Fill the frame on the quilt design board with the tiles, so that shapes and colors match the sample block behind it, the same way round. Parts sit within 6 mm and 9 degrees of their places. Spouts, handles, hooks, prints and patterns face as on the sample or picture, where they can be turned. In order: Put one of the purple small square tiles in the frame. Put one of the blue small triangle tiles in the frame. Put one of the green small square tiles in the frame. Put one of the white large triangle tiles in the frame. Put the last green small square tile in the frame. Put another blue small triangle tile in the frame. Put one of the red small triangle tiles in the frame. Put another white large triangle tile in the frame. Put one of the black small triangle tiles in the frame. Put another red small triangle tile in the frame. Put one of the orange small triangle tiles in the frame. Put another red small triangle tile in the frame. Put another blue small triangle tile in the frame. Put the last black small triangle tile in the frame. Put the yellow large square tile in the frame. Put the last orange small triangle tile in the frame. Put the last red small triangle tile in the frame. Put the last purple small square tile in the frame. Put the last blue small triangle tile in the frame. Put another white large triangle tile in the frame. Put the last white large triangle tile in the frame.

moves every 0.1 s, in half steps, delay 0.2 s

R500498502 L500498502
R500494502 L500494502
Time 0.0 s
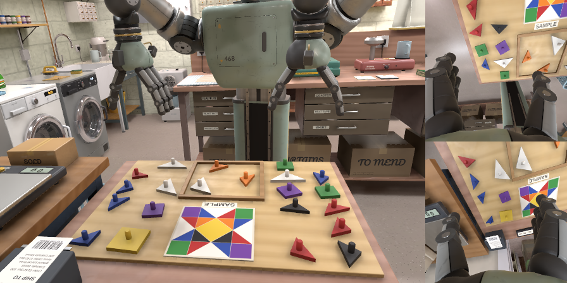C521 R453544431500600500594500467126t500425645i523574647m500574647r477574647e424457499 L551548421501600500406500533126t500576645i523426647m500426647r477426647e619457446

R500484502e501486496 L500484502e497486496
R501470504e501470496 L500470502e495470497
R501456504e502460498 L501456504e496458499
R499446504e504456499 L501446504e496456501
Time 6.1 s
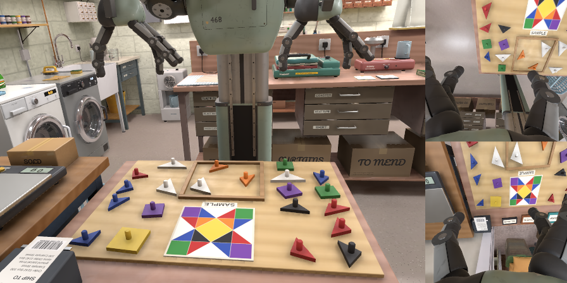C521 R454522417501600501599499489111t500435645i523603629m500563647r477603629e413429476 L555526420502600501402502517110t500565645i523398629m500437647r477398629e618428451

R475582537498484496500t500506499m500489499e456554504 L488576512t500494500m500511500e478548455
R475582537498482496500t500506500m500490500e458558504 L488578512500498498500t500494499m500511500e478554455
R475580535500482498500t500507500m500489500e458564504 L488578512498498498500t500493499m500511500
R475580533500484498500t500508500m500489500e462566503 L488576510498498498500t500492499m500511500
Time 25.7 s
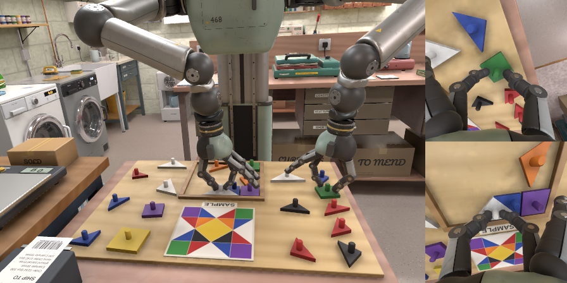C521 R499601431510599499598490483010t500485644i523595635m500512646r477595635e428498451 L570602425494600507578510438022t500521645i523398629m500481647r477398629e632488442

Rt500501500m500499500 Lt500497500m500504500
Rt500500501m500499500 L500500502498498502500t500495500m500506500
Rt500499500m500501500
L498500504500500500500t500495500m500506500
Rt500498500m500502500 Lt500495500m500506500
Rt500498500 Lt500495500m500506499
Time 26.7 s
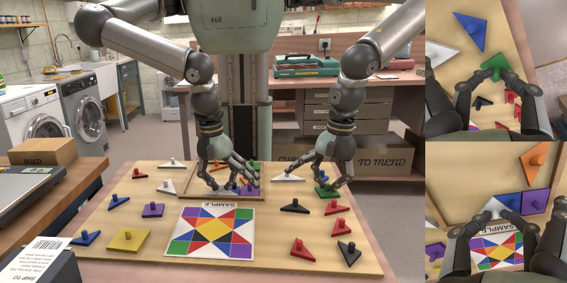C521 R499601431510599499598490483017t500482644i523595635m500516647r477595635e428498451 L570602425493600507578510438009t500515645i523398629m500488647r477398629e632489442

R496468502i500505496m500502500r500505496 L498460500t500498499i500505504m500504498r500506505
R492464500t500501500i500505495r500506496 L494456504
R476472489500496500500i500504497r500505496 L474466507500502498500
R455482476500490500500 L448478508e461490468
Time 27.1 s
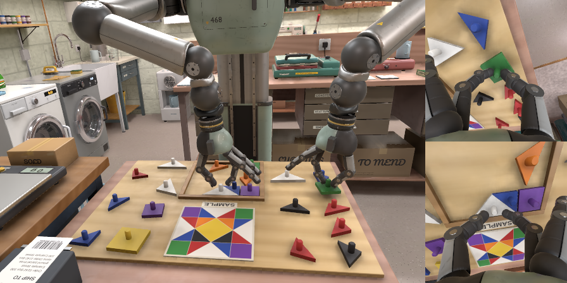C521 R499596431511599499598489483023t500478644i523599633m500518647r477598632e427495451 L570596425493599508578510439009t500516645i523403634m500489647r477402633e633485443

R426492459500484500500 L414490511500504500500e432498451
R402498446500480500500i500502498 L388496514500506500500
R392500440500478498500 L377498517500508500500
R389498438500478498500i500501499 L375498519500508500500
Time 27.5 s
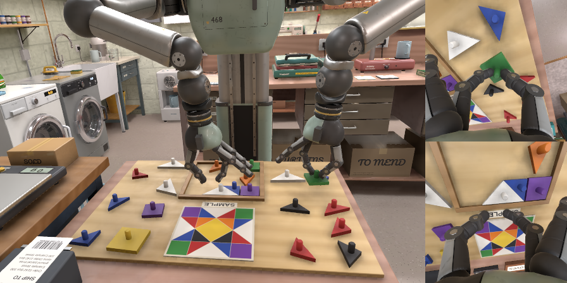C521 R488593424510599500599490492023t500479644i523601630m500519647r477602629e418490455 L556592426493599508577510437009t500516645i523404635m500489647r477404635e620485433

R390496438498478500500e476476513 L373498521500508500500e380512455
R391498438498476500500 L375498519498506500500e375508465
R389498436498476502500 L375498517498506500500
R391498436500476502500 L375498519500508502500
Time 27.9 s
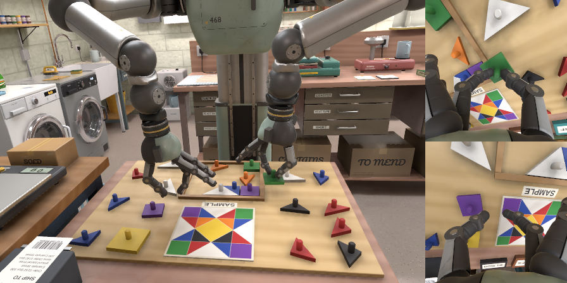C521 R467593412512599501599488507023t500479644i523602630m500519647r477602629e412487458 L532592429494600508573510433009t500516645i523404635m500489647r477404635e602488426

R394498438500476500500 L375498519500508502500
R394500438498478500500 L377500519500506500500
R404504446498480502500 L391502516500506500500e384504513
R418508455500482502500 L407504516e405506518
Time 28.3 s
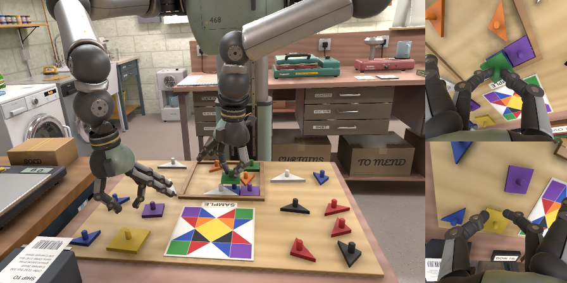C521 R440593396512599503596488526023t500479644i523602629m500519647r477602629e414485456 L501592432495600508569509429009t500516645i523404635m500489647r477404635e568491423

R449508470500488502500 L442504508498504502500e443508514
R477504483498494502500 L472502505e470508509
R496502496 L494500502e490500502
R500498502 Le496500500
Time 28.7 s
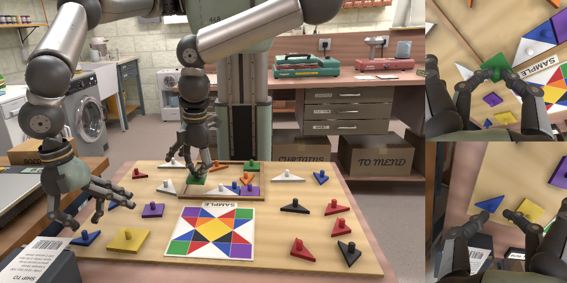C521 R424595387511599505592488537023t500479644i523602629m500519647r477602629e423489452 L483594434495600508567509426009t500516645i523404635m500489647r477404635e554492426

Li500501501m500503499r500501501
hold
hold
hold
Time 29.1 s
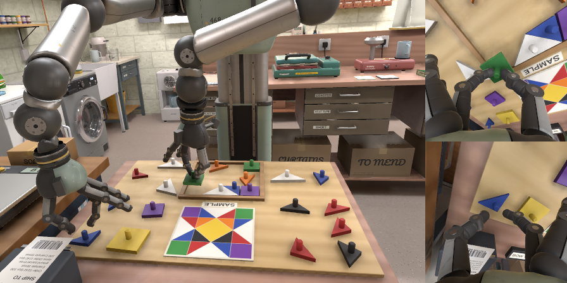C521 R424595386511599504592489537023t500479644i523602629m500519647r477602629e423489452 L483594435495600508567509426009t500516645i523405635m500489647r477404635e553492426

R506498506 L506500502
L506500502
R504496506
hold
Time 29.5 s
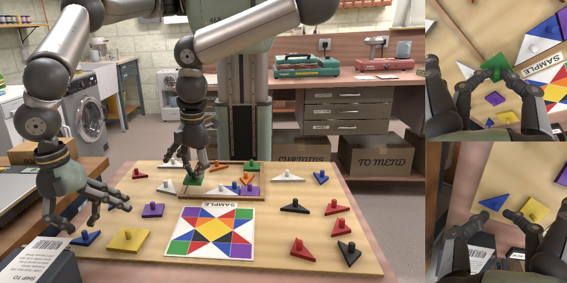C521 R424595387510599504592489537023t500479644i523602629m500519647r477602629e423489452 L483594435495600508567509426009t500516645i523405636m500489647r477405636e554492426

Lr500499499
hold
R504500504 L502502502
R504506504500498500500 L502512504
R504510504 L502522504
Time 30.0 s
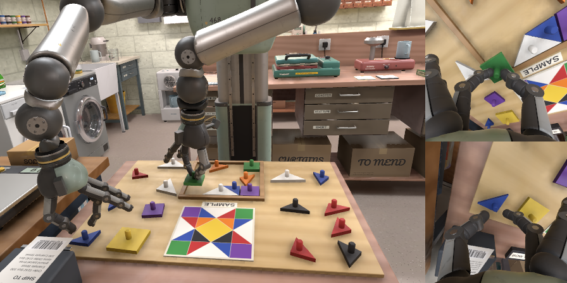C521 R424595387510599504592489537023t500479644i523602629m500519647r477602629e423489452 L483594435495600508567509426009t500516645i523405636m500489647r477405635e554492426

R502514504 L502524502
R502516504 L502522502
R502514504 L502520502
R502510504 L502516500
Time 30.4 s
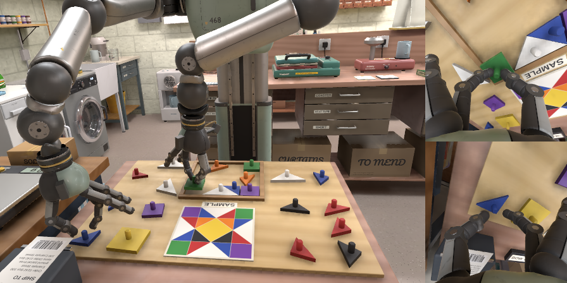C521 R425598387511599504592489538023t500479644i523602629m500519647r477602629e424491452 L483599435495600508567509426009t500516645i523405636m500489647r477404635e553495426

R502506504 L500510496
L498506496
R502498504 L498502498
hold
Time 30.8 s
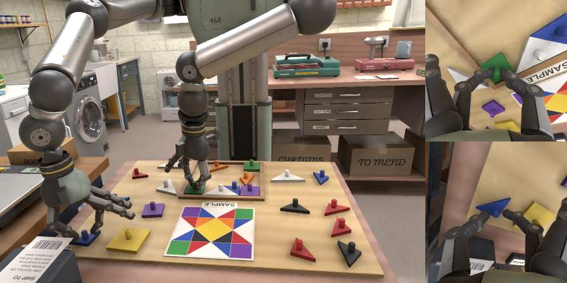C521 R425601387510599504592489538023t500479644i523602629m500519647r477602629e425493452 L483602434495600508567509426009t500516645i523405636m500489647r477404635e552497427

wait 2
Rt500502501m500497500 Lt500499500m500502500r500501500
Rt500504501m500495500 Lt500499500m500501500r500501500
R502496504502500502500m500495500 Lt500501500m500499500r500499500
Rt500505500m500495500
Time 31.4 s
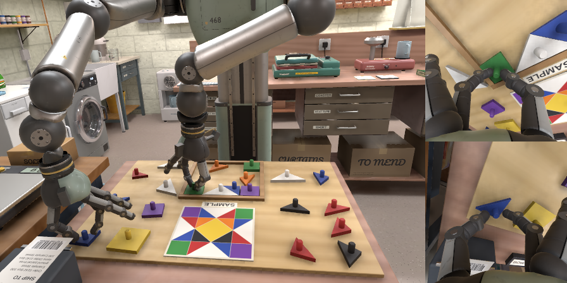C521 R425601387510599504592489538021t500480645i523602629m500518647r477602629e425493452 L483602434495600507567509426009t500515644i523405636m500488647r477405635e552497427

R504498502500500500500t500506500m500495500 Lt500502500m500499499
R502498504t500506500m500495500 Lt500503500m500499499
Rt500506500m500495500 L502496502t500507501m500495500r500499499
Rt500502499i500499501m500496498r500499501 L502492502t500508501i500496497m500494500r500496497
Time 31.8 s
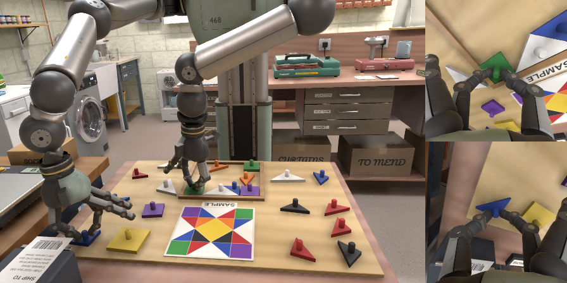C521 R425601387510599505592489538010t500485645i523602629m500513647r477602629e427494451 L483602434495600507567509426011t500516644i523405636m500487647r477404635e552497427

Ri500497503r500497503 L502486502i500494495
R502496506i500495504r500495504 L502478502t500502500i500494495
R502486506i500496503 L504470500t500499500i500495496r500496497
R502474504498500500500 L508466496r500496496
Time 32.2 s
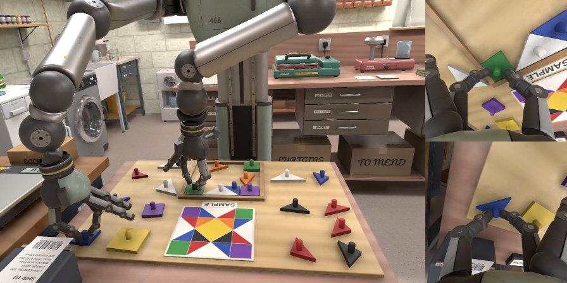C521 R425601387510599505592489538009t500486645i523600632m500512647r477600631e426493451 L483600434495600508567509426024t500523645i523401632m500481647r477402633e552496427

R504460504i500498502r500498502 L519472483r500496496
R506456510 L535480465
R521464521 L556490440
R537478537500498500500i500501499m500497499r500501499 L573498421
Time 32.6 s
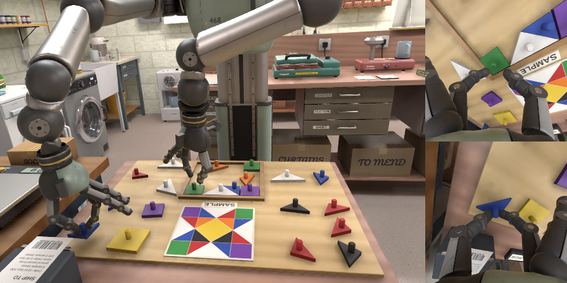C521 R425594387510599504592489538009t500485645i523597634m500512646r477597634e421487453 L486594430495600507567509426022t500521645i523397629m500481647r477398630e557492425

R560488558e459476524 L581500413e558482488
R579494575500496500500e459482524 L581498409
R587496585t500503499r500499500e467488519 L583498409
R592498589502496498500 L585498409
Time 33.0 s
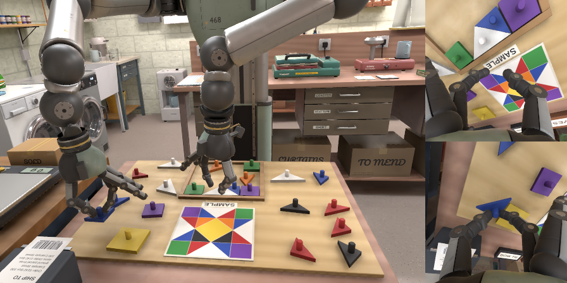C521 R434591396510599504591489539009t500485645i523596635m500512646r477597634e414483457 L500594414495600508567509426022t500521645i523398629m500481647r477397629e567489423

R593498586502494498500r500498502 L584498407500500500500
R591500586 L583500409
R591500586500496500500 L583500409
R591500586500494500500r500501499 L581502411
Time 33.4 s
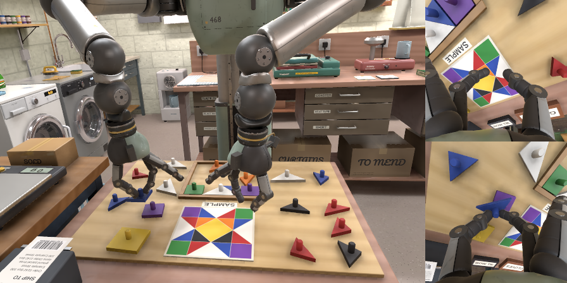C521 R456591417510599504590489542009t500485645i523595635m500512646r477597634e407482462 L520594392494599509567510427022t500521645i523398629m500481647r477397629e579486422

R589498587e519510485 L571504419
R587500585502496500500e529508479 L561508434
R579502577502496500500 L540508458
R567504565500496498500 L519506479
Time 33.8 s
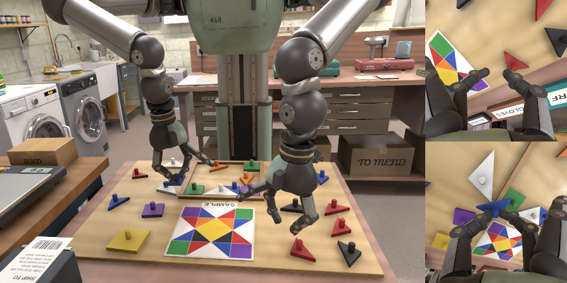C521 R473591433509599504589490545009t500485645i523595635m500512646r477595636e408483460 L534595375494599509567511427022t500521645i523398629m500481647r477397629e579487422

R544506544500496498500 L508504496
R521504523
R508502510
hold
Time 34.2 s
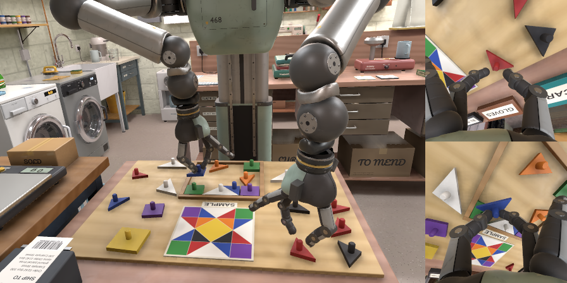C521 R485592445510599505587489548009t500485645i523595635m500512646r477594636e415487456 L539596371494599509567510427022t500521645i523398629m500481647r477397629e577489422

L500498502
hold
hold
hold
